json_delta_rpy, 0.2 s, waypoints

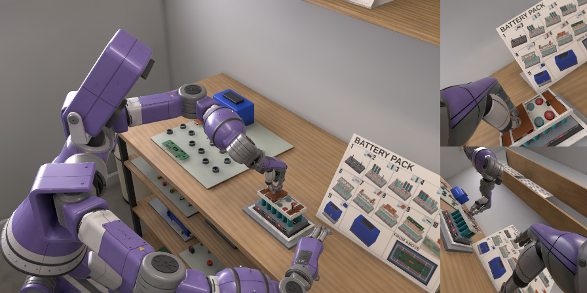R 657 -246 151, 56 48 -67, 21 71 68, 96, tips 15 -12 123, 21 106 124, 4 106 125, -13 107 122. L 606 67 118, 10 -6 -99, -86 -51 -5, 0, tips 15 -35 125, 16 -52 126, 6 -43 71, -10 -40 64. Base. Camera 367 -1087 1105, 4 82 -57, 100 -8 -3

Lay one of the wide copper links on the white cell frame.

{"right": {"position": {"x": 0.0, "y": 0.1, "z": -0.2}, "thumb": {"thumb_x": -0.1, "thumb_y": 0.1, "thumb_z": 0.0}, "index": {"index_x": 0.0, "index_y": -0.1, "index_z": 0.0}, "middle": {"middle_x": 0.0, "middle_y": -0.1, "middle_z": 0.0}, "ring": {"ring_x": 0.0, "ring_y": -0.1, "ring_z": 0.0}}, "left": {"position": {"x": -0.2, "y": 1.7, "z": -2.7}, "rotation": {"roll": 0.0, "pitch": -0.1, "yaw": 0.0}, "thumb": {"thumb_x": 0.6, "thumb_y": -4.1, "thumb_z": -0.7}, "index": {"index_x": 0.8, "index_y": 2.4, "index_z": -0.7}, "middle": {"middle_x": 0.0, "middle_y": 0.0, "middle_z": -0.1}, "ring": {"ring_x": 0.0, "ring_y": 0.0, "ring_z": -0.1}}}
